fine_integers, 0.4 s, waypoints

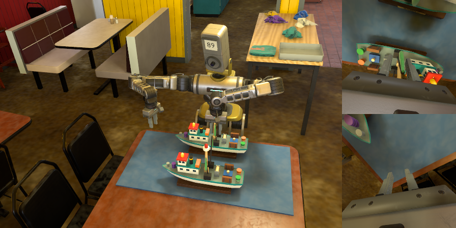R 351 -330 190, 0 0 -100, 95 -31 0, 32. L 367 36 197, 0 0 -100, -1 -100 0, 36. Base. Camera 1723 229 1212, -80 -26 -55, -27 96 -6
35058,-32997,18987,25409,18425,11,3222,36728,3584,19687,31386,-184,-46,3572,0,0,0

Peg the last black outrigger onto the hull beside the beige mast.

35053,-32946,19031,25487,18307,-93,3222,33512,7816,23979,31398,-54,-38,3572,22,14,-7
